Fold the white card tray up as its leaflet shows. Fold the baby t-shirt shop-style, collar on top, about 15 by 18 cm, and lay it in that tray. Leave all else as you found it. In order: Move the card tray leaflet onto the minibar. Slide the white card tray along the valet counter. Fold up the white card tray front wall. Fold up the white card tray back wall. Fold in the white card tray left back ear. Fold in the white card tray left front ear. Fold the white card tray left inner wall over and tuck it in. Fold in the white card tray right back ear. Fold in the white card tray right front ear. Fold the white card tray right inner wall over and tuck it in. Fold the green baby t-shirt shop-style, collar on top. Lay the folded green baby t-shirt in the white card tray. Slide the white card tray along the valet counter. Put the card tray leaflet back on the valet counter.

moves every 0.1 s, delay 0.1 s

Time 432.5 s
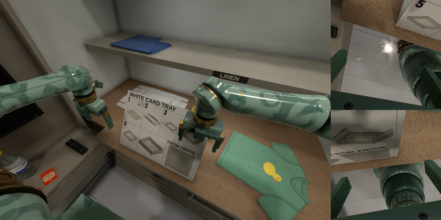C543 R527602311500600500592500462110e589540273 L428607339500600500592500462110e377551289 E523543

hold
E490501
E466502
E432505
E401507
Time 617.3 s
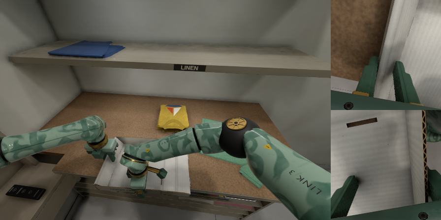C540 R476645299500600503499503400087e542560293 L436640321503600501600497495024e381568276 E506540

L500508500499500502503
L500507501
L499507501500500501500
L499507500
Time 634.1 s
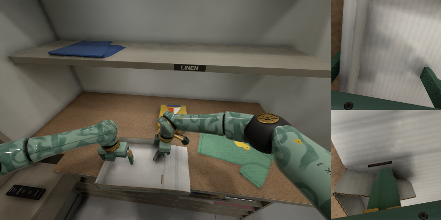C540 R492642331482598501499501400000e558560295 L446647322502600500600498494109e388574281 E506540

R488500509500500504500
R489500509
R491500510
R493499509
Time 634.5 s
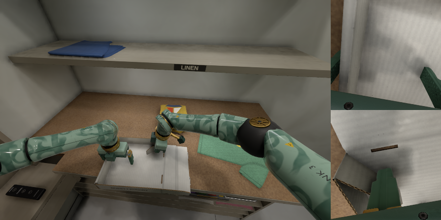C540 R486642335478597501499501400000e552562294 L446647322502600500600498494109e388574281 E506540

R495500508
R496500507
R496500507
R497500507
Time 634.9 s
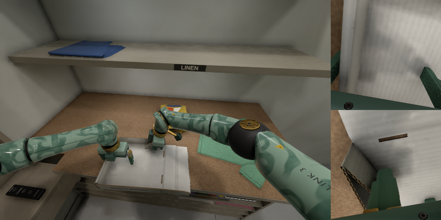C540 R484642338478597501499501400000e548563293 L446647322502600500600498494109e388574281 E506540

R498500505
R499500504
hold
hold
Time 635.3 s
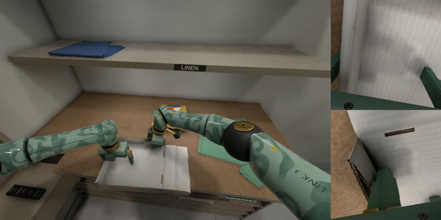C540 R483642340478597501499501400000e545563293 L446647322502600500600498494109e388574281 E506540

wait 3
R501500501
R502500501
hold
hold
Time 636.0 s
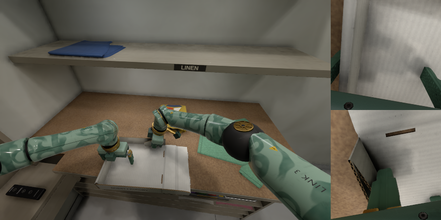C540 R484642340478597501499501400000e546563293 L446647322502600500600498494109e388574281 E506540

hold
R502499495
R505497490
R510495486500500498500
R514494483500500495500
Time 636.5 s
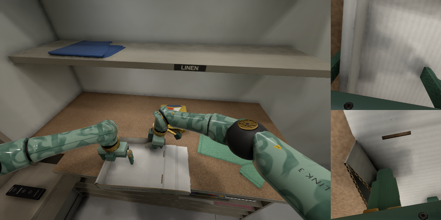C540 R485641338478598502499501400000e552561294 L446647322502600500600498494109e388574281 E506540

R518492484499500493500
R521491486499500493500
R523490490499500493500
R524490494499500493500
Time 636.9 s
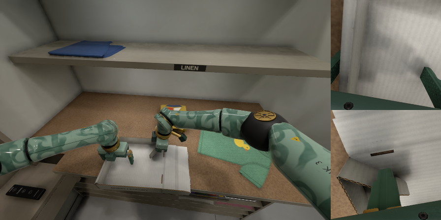C540 R493637331487599502499501400000e559555296 L446647322502600500600498494109e388574281 E506540

R525489499499500493500
R524488501499499494500
R517491501499498497500
R509494497499495499500
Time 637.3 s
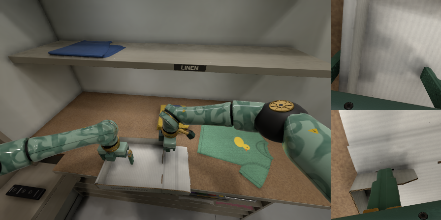C540 R503633331496600501500501400000e564549296 L446647322502600500600498494109e388574281 E506540

R509493493499491499500
R511491489500487498500
R513489486500483498500
R513490482500481498500
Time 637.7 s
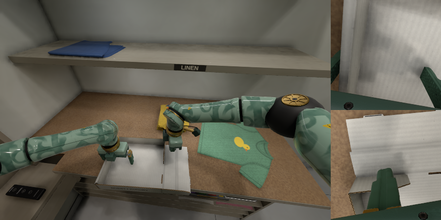C540 R508629327498600500515501401000e569545296 L446647322502600500600498494109e388574281 E506540

R509492477500480499500
R505496473499480499500e512494498
R502499470499481499500
R499501468500481500500
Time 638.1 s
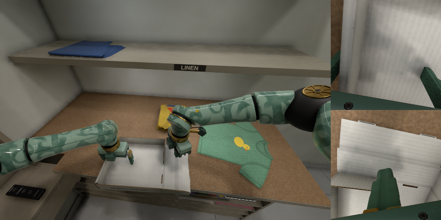C540 R511626317500600500543500410000e575541295 L446647322502600500600498494109e388574281 E506540

R498502468500481500500
R498501467499481500500
R498501467499481500500
R499501467499481500500
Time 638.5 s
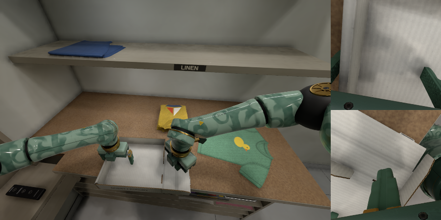C540 R510627303500600500567501426000e576539295 L446647322502600500600498494109e388574281 E506540

R498501468499481500500
R498502469500481500500
R499504471500482499500
R499508474500485500500
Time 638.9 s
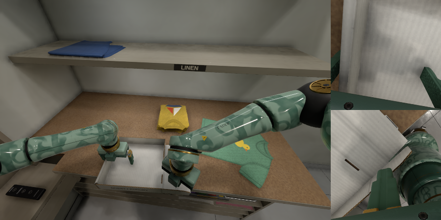C540 R510628289500600500585501448000e573538296 L446647322502600500600498494109e388574281 E506540

R499515482499489500500
R499522490499494500500
R499524497500497500500
R500524499500499500500
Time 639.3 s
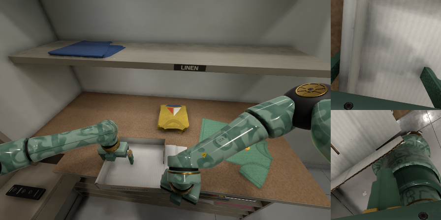C540 R509635282500600500592500460000e570543296 L446647322502600500600498494109e388574281 E506540

R500518501
R500511501
hold
R500501500
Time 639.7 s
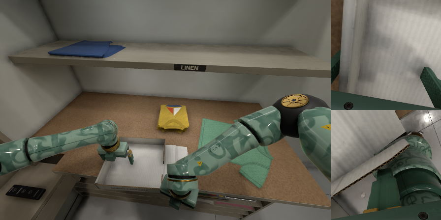C540 R509642282500600500592500461000e569547296 L446647322502600500600498494109e388574281 E506540

hold
hold
R502500504
R504500509
R504500513
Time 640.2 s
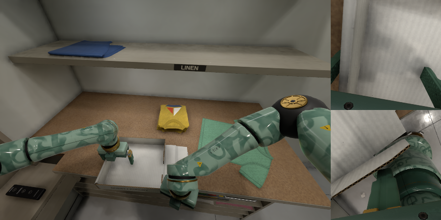C540 R510642283500600500592500461000e570547296 L446647322502600500600498494109e388574281 E506540

R504500515
R502499517
R501499519
R498500520
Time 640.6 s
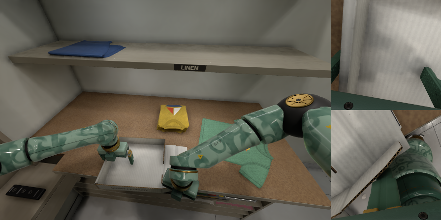C540 R511642290500600500592500461000e571546296 L446647322502600500600498494109e388574281 E506540

R495500520
R492500519
R490500518
R488500516500500501500
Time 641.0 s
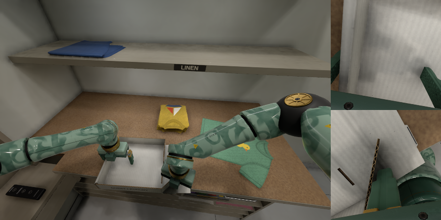C540 R508642298500600500592500461000e569546296 L446647322502600500600498494109e388574281 E506540

R486500514500500503500
R484500512501500505500
R482500510501500506500
R481500507501500506500
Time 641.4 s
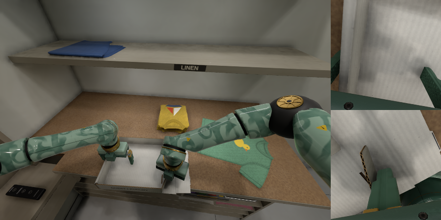C540 R502642303495600500592505461000e566548296 L446647322502600500600498494109e388574281 E506540

R480500505500500506500
R480500502500500506500
R481500499500500506500
R481500496
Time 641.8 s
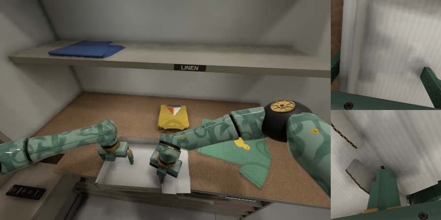C540 R494642305486599500591513461000e564552296 L446647322502600500600498494109e388574281 E506540

R482500494
R483500492
R486500491
R488500491
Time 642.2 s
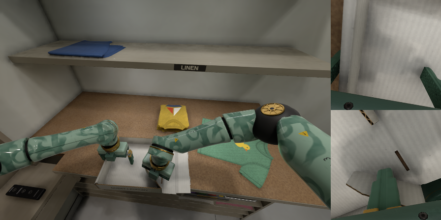C540 R486642302484599500591514461000e558553296 L446647322502600500600498494109e388574281 E506540

R490500490
R492500491
R495500493
R497500495
